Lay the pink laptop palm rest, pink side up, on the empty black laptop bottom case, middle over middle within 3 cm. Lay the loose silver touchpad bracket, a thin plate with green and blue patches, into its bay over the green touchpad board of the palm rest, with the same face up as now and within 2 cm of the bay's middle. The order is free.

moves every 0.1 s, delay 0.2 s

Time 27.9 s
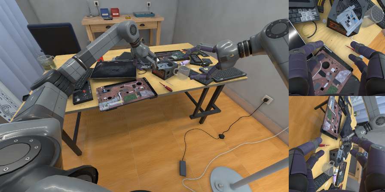C542 R556567379425554539462417541085t522448676i522552676m478552676r478448676e619581258 L508595433540588524583476449078t522549676i522451676m478451676r478549676e415570341

L525496516506517503500
L525495516506517503500
L525495516506517502500
L525496516506516502500
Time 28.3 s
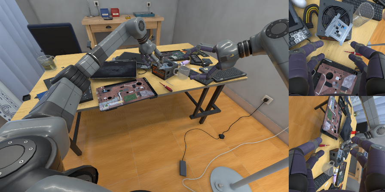C542 R556567379425554539462417541085t522448676i522552676m478552676r478448676e619581258 L519594440542589520567484428078t522549676i522451676m478451676r478549676e430568347

L525496516506516502500
L524495516506516502500
L522495515506515501500
L518496512505512501500
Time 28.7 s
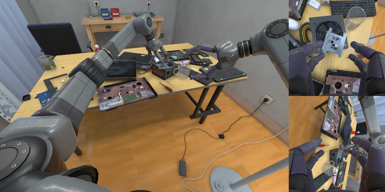C542 R556567379425554539462417541085t522448676i522552676m478552676r478448676e619581258 L530592447544589515546492412078t522549676i522451676m478451676r478549676e447562350

L513497508504509501500
L508498505502505501500
hold
L501499501501500500500
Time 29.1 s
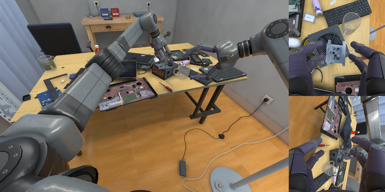C542 R556567379425554539462417541085t522448676i522552676m478552676r478448676e619581258 L538590452545588512528499404078t522549676i522451676m478451676r478549676e465552350

hold
L499500500
L501507500
L502516501
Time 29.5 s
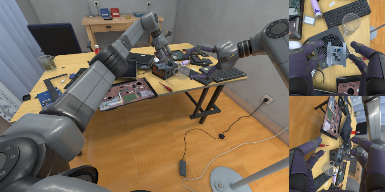C542 R556567379425554539462417541085t522448676i522552676m478552676r478448676e619581258 L539590453545588512526500404078t522549676i522451676m478451676r478549676e468550349

L502520501500500499500
L501518500
L499513500
L500507500
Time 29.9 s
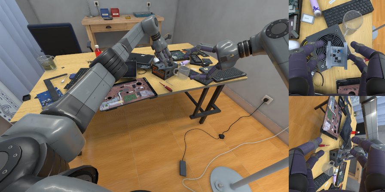C542 R556567379425554539462417541085t522448676i522552676m478552676r478448676e619581258 L539596453545588512526500404078t522549676i522451676m478451676r478549676e467554349

L500507500
Lm500501500
hold
hold
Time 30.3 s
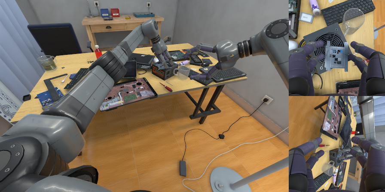C542 R556566379425554539462417541085t522448676i522552676m478552676r478448676e619581258 L540598454546588513526500404078t522549676i522451676m478450676r478548676e466556350

Lt500499500i500501500r500499500
Lt500491500i500509500m500510500r500491500
Lt500488500i500512500m500512500r500488500
L499507501t500495500i500505500m500512500
Lt500496500i500505500m500505500r500495500
Lm500505500r500495500
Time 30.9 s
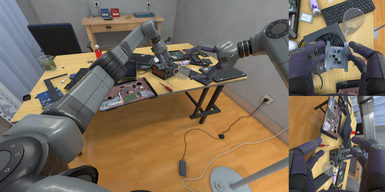C542 R556566379425554539462417541085t522448676i522552676m478552676r478448676e619581258 L540598453546588513526500404063t522541676i522458676m478455676r478544676e466556350

Lt500497500i500504500
Lt500490498i500514497m500515498r500485498
Lt500484496i500522494m500525495r500475495
L499506501t500488497r500476495
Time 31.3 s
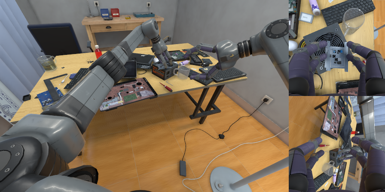C542 R556566379425554539462417541085t522448676i522552676m478552676r478448676e619581258 L540598454546588513526500404055t522537676i522463676m478459676r478541676e466556350

L499504501t500509502i500489503m500505500r500495500
L499500501i500482505m500506500r500494500
L499495501m500507500r500493500
L499488500m500507500r500492500
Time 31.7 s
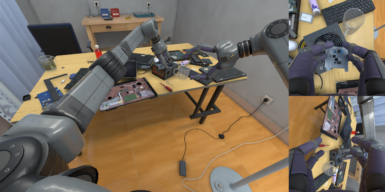C542 R556566379425554539462417541085t522448676i522552676m478552676r478448676e619581258 L540598453546588513526500404028t522526674i522479672m478459676r478541676e466556350

L500480499m500508499r500492499
L500482499m500509499r500491499
L500491499m500510498
L500499500m500511498r500490498
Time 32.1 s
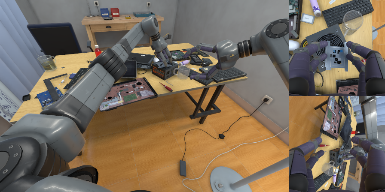C542 R556567379425554539462417541085t522448676i522552676m478552676r478448676e619581258 L539593453546588512527500404053t522537676i522464676m478459677r478540677e467553349

Lr500489498
Lm500512498r500488498
Lm500513497r500487497
Lm500514497
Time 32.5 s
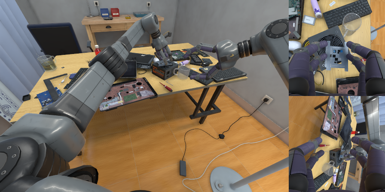C542 R556567379425554539462417541085t522448676i522552676m478552676r478448676e619581257 L539591453546588512527500404054t522537676i522464676m478459677r478541677e467551349

Lr500486497
Lm500515497r500485497
L497499497m500516496r500484496
L492499491500499500500
L487499486m500517496r500483496
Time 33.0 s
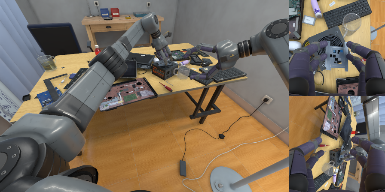C542 R556567379425554539462417541085t522448676i522552676m478552676r478448676e619581258 L539591453546588512527500404054t522537676i522464676m478460677r478541677e467551349

L482499480500499500500m500518496r500482496
L480498475m500519495r500481495
L476497471499499499500r500480495
L472497466499498499500m500520495
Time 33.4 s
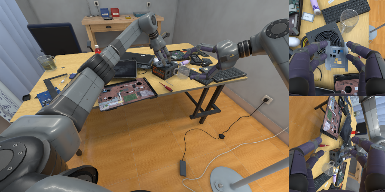C542 R556567379425554539462417541085t522448676i522552676m478552676r478448676e619581257 L534591447545588514528501404054t522537676i522464676m478460677r478541677e451560350

L468499462499498500500m500521495r500479495
L467501460m500522495r500478495
L467502460499499500500m500522494r500477494
L467505461498498500500m500523494
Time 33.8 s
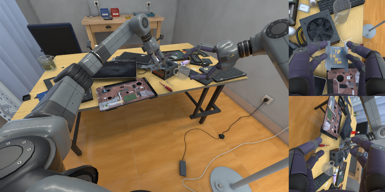C542 R556567379425554539462417541085t522448676i522552676m478552676r478448676e619581258 L522590433545588516531501405054t522537676i522464676m478459676r478541676e428567347

L467507461m500524494r500476494
L468510462499499500500r500475493
L468511462499498499500m500525493
L468513462m500526493r500474493
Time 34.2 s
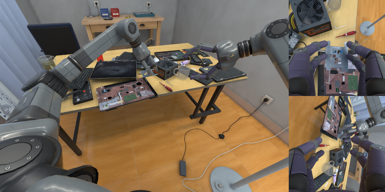C542 R556567379425554539462417541085t522448676i522552676m478552676r478448676e619581258 L508592416545588517534501406054t522537676i522464676m478459676r478541676e405569337

L468513463499499500500m500527493r500473493
L469514464499498500500r500472492
L471515465m500528492
L473520468499499500500m500529492r500471492
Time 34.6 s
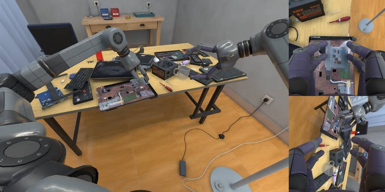C542 R556567379425554539462417541085t522448676i522552676m478552676r478448676e619581258 L494598399544588518536501407054t522537676i522464676m478459676r478541676e385562321

L478524475499499500500m500530491r500470491
L487527487
L495525496m500531491r500469491
L499519500m500532490r500468490
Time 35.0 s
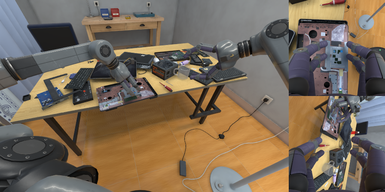C542 R556566379425554539462417541085t522448676i522552676m478552676r478448676e619581258 L483606385544588519539500408054t522537676i522464676m478459676r478541676e374546304

L500510500
Lm500533490r500467490
Lm500534489r500466489
hold
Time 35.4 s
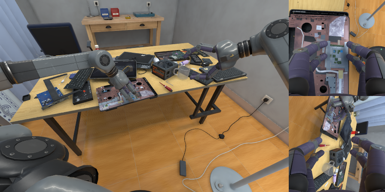C542 R556567379425554539462417541085t522448676i522552676m478552676r478448676e619581257 L482615384544588518539500408054t522537676i522464676m478459676r478541676e373545302

Lm500535489r500465489
Lt500508500i500492500m500528491r500472491
Lt500511500i500488500m500523492r500477492
Lm500522493r500478492
Lm500521493r500479493
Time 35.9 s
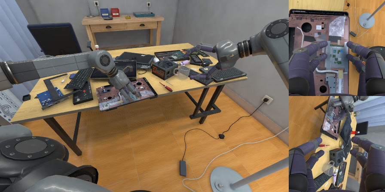C542 R556567379425554539462417541085t522448676i522552676m478552676r478448676e619581258 L482615384544588518539500408058t522539676i522462676m478459676r478541676e374545302

Lm500520494r500480494
Lt500501500m500518495r500482495
Lm500517496r500483496
Lm500516496r500484496
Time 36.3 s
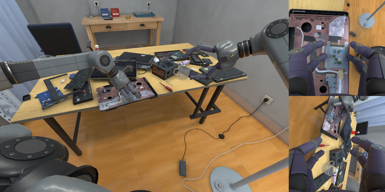C542 R556567379425554539462417541085t522448676i522552676m478552676r478448676e619581258 L482615384544588518538500408077t522548676i522452676m478459675r478541675e373545302

L500500500m500515497r500485497
Lm500513497r500487497
Lm500512498r500488498
Lm500511498r500490498
Lm500510498r500491499
Lm500508499r500492499
Lm500507499r500493500
Lm500505500r500495500
Lm500504500r500496500
Lm500503500r500498500
Lm500501500r500499500
Lm500499500r500501500
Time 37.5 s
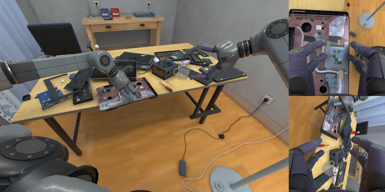C542 R556567379425554539462417541085t522448676i522552676m478552676r478448676e619581258 L482615384544588518538500408077t522548676i522452676m478459675r478541676e374545302

Lm500498500r500502500
Lm500496500r500503500
Lm500494501r500505501
Lr500505501
L500499500m500496500r500504500
L500498500m500497500
L500495500
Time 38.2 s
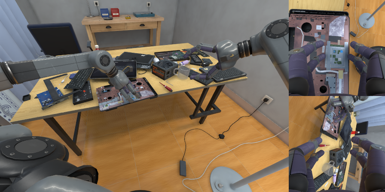C542 R556567379425554539462417541085t522448676i522552676m478552676r478448676e619581258 L482615384544588518538500408077t522548676i522452676m478454676r478546676e374545302

L500491500
L498487499
L493483498501500499500
L483483495501500498500
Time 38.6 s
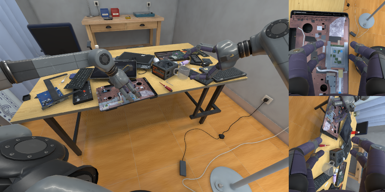C542 R556567379425554539462417541085t522448676i522552676m478552676r478448676e619581258 L482613384544588518538500408077t522548676i522452676m478452676r478548676e373545302

L468490490501500496500
L457497487502500495500
L451501486502500495500
L450502486502500495500
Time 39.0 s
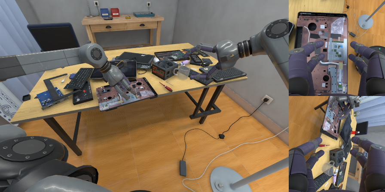C542 R556567379425554539462417541085t522448676i522552676m478552676r478448676e619581257 L474607382547586519538500408077t522548676i522452676m478452676r478548676e370538292

L451502486502500494500
L451502486502500494500
L451502485501500495500
L456507487501500496500
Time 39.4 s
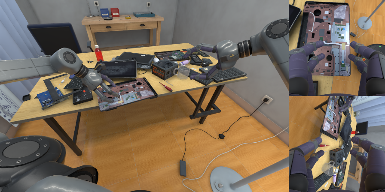C542 R556567379425554539462417541085t522448676i522552676m478552676r478448676e619581258 L453607376554581523539500408077t522548676i522452676m478452676r478548676e367531270

L467518491501501497500e496520479
L480525495501501498500e495526489
L493524498e497516498
L499517500
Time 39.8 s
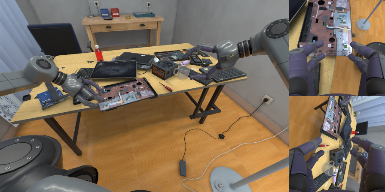C542 R556567379425554539462417541085t522448676i522552676m478552676r478448676e619581258 L434611371559577525539500408077t522548676i522452676m478452676r478548676e366536255

L501507500
hold
hold
L503499501
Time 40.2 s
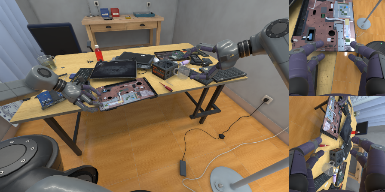C542 R556566379425554539462417541085t522448676i522552676m478552676r478448676e619581258 L432618370560576525538500408077t522548676i522452676m478452676r478548676e365541255

L506499503
L508499504
L508499505
L508499506
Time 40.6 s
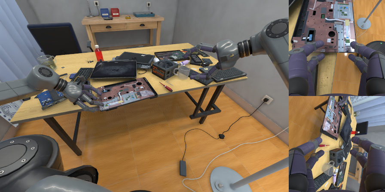C542 R556566379425554539462417541085t522448676i522552676m478552676r478448676e619581258 L433618371560576525538500408077t522548676i522452676m478452676r478548676e365540256

L508500506
L507500505
L505499504
L503499502
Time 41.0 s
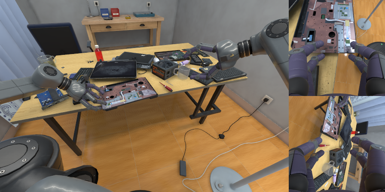C542 R556566379425554539462417541085t522448676i522552676m478552676r478448676e619581258 L437617373560576524538500408077t522548676i522452676m478452676r478548676e365541259

hold
L498496499
L495490497
L494481496
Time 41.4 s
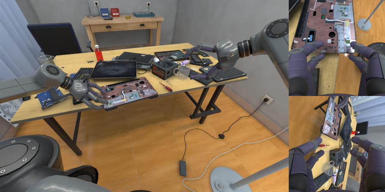C542 R556566379425554539462417541085t522448676i522552676m478552676r478448676e619581258 L438617374560576525538500408077t522548676i522452676m478452676r478548676e365541261

L495473496
L494466496
L493461496
L493461495
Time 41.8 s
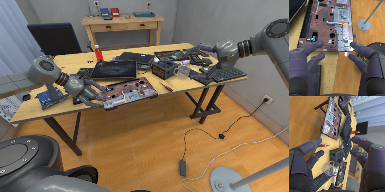C542 R556566379425554539462417541085t522448676i522552676m478552676r478448676e619581258 L436610373560576525538500408077t522548676i522452676m478452676r478548676e365539257

L494464495
L495470497
L496477498e499505497
L498488499e498508499
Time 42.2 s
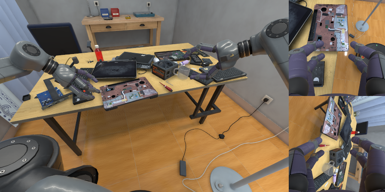C542 R556566379425554539462417541085t522448676i522552676m478552676r478448676e619581258 L433593371559576525538500408077t522548676i522452676m478452676r478548676e366537252

hold
hold
hold
hold
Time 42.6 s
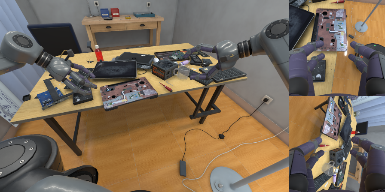C542 R556567379425554539462417541085t522448676i522552676m478552676r478448676e619581258 L432587370560576525538500408077t522548676i522452676m478452676r478548676e366539251

hold
hold
L500500500
hold
